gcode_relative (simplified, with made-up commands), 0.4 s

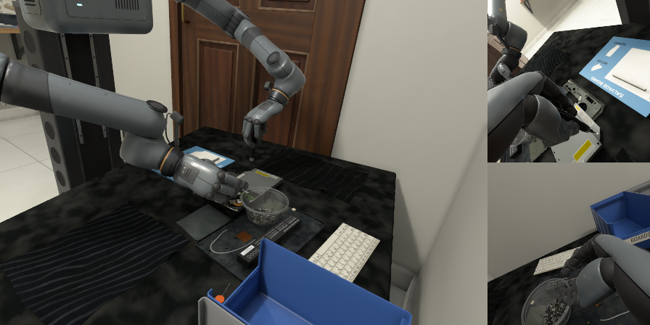R 552 0 627, 30 81 -50, 94 -35 1, 8, tips 17 29 123, 25 63 125, 6 44 75, -13 40 66. L 425 253 621, -2 -2 -100, 25 97 -3, 8, tips 16 -34 123, 25 -58 124, 6 -59 124, -14 -43 56. Base. Camera 883 -468 960, -50 74 -44, 81 59 7

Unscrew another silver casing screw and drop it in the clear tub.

T2 G91 G1 X-0.3 Y3.0 Z-1.7 A-2.1 B-1.6 C-46.5 S0.0
